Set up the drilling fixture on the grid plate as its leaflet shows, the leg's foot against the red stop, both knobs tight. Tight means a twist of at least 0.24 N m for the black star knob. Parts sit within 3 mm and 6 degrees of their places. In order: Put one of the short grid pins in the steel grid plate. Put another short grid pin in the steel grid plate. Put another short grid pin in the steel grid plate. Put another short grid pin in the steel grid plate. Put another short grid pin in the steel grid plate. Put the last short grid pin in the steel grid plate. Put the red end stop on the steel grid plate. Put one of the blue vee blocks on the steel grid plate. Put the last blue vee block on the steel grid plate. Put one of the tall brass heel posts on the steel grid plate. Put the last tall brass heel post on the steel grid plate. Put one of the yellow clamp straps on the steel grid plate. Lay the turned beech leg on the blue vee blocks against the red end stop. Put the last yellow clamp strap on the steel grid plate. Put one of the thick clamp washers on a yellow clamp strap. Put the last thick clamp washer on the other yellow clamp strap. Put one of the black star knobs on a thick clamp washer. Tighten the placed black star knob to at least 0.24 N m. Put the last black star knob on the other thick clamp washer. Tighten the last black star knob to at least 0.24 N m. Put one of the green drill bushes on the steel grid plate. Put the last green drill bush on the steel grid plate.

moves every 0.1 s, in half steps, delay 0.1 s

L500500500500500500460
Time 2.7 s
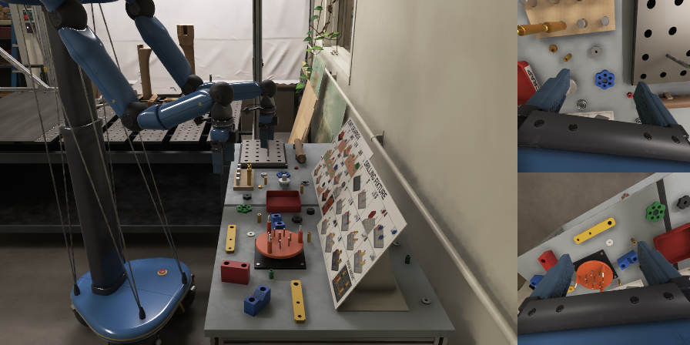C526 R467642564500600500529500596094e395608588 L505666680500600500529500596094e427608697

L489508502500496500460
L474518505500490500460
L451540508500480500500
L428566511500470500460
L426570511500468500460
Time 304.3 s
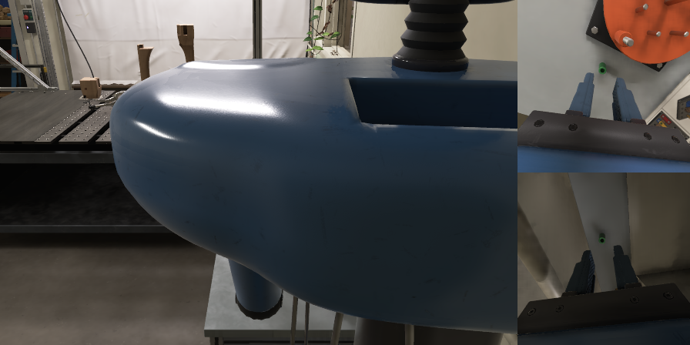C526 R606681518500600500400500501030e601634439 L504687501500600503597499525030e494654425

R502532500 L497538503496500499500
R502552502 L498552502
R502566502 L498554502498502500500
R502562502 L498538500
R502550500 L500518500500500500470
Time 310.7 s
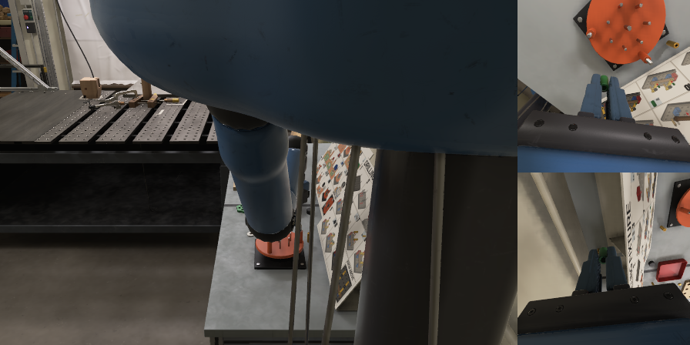C526 R592628520500600509400499501013e594600440 L517667513500600499575500566013e500614435

R500500502
hold
R500498500
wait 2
B500501500
B499505499
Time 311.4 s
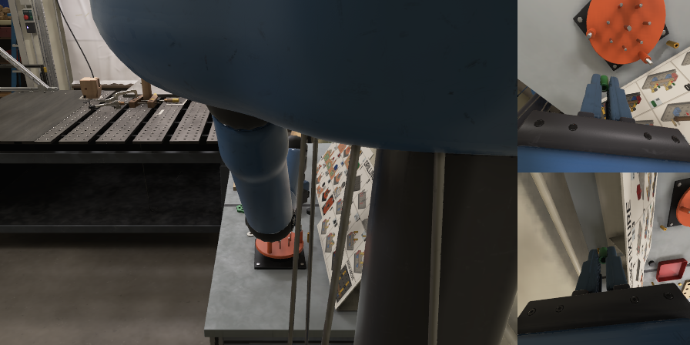C526 R592628520500600509400499501013e594599441 L517667513500600499575500566013e499614435

B499510497
B498515496
B497520495
B496524494
B496529493
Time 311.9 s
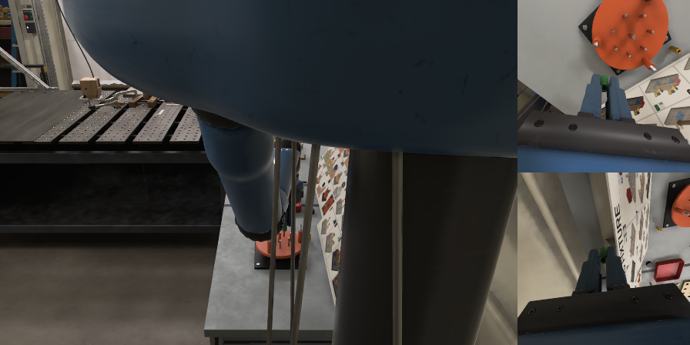C526 R585628519500600509400499503013e586599439 L510667513500600499576501564013e491614436

B496533491
B495537490
B494541489
B494544488
B494547487
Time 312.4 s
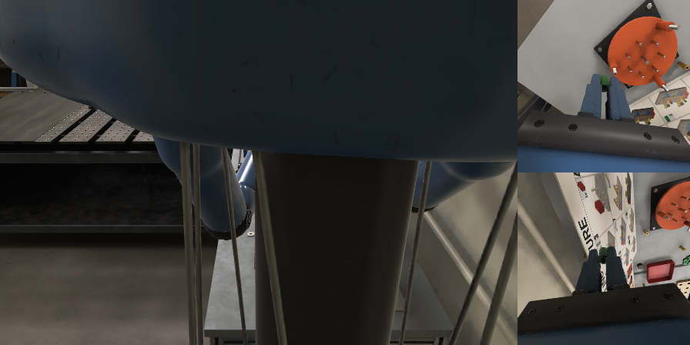C526 R570628517500600509400499507013e568599438 L495667514500600499579501561013e473614438

B493551487
B493553486
B493554486
B492556485
B492558485
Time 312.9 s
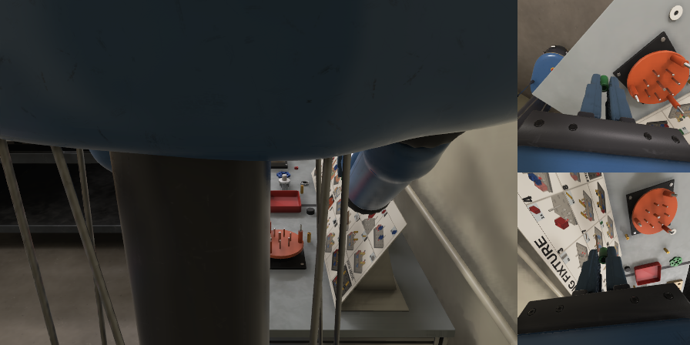C526 R548628516501600509401499512013e541599436 L473667517500600499582500557013e447614442

B492559485
B493558484
B493558484
B492558485
B492557485
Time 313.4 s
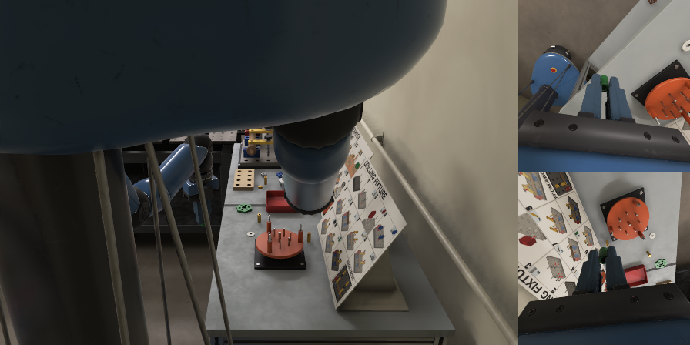C526 R524628516501600509402499518013e513599437 L449667521500600499586500552013e419614448

B493555485
B493553486
B493551487
B493548487
B494545488
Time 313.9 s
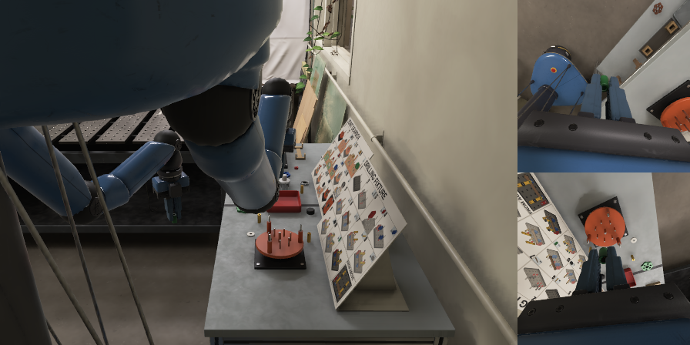C526 R503628516502600509403500524013e487599438 L428667526500600499588500547013e394614455

B494542489
B495538490
B495534491
B496530492
B497525493
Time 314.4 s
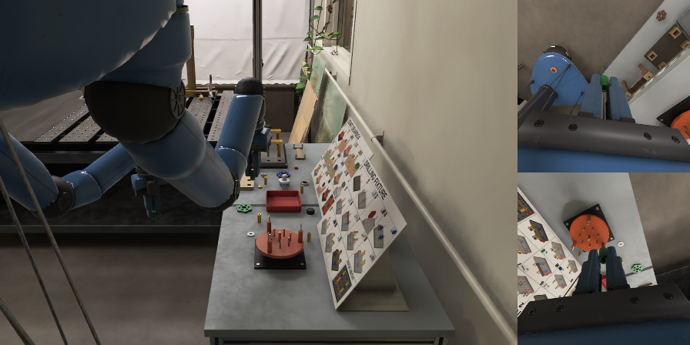C526 R488628518502600509404500527013e469599440 L414667531500600499590500544013e377614460

B497520495
B497516496
B498511497
B500506498
hold
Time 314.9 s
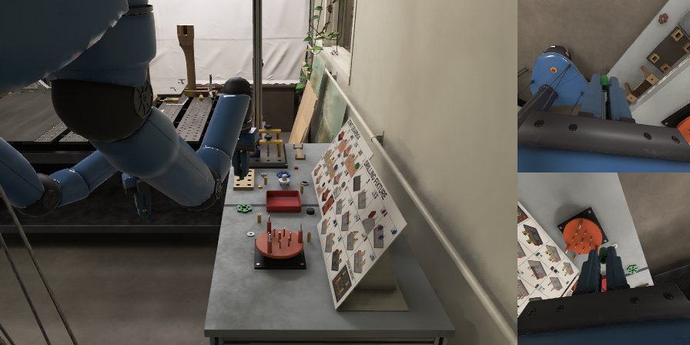C526 R482628518502600509404500529013e463599441 L408667532500600499591500542013e370614463

B501501500
B502502500
B504503499
B505504498
B506506497
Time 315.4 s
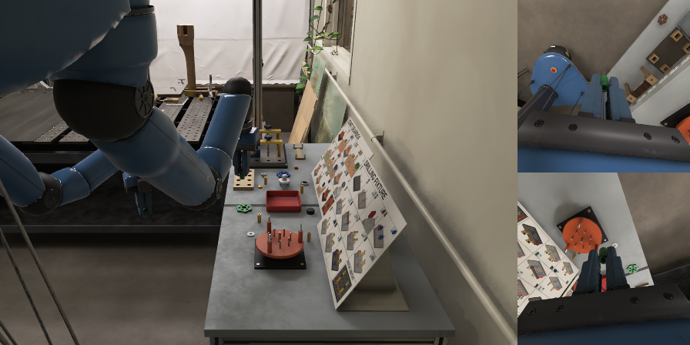C526 R483628520502600509404499529013e462599443 L409666534500600500591500542013e370614465

B508507497
B509508497
B510509497
B512510496
B513511495
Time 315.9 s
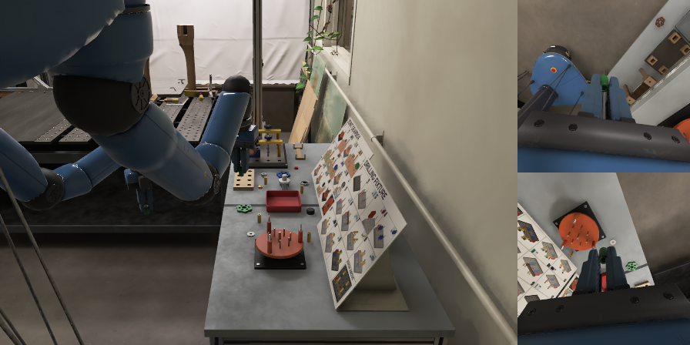C526 R482628526502600509405499530013e461599449 L408666541500600500591500541013e369614472

B514512495
B515513495
B516514494
B517516493
B519517493
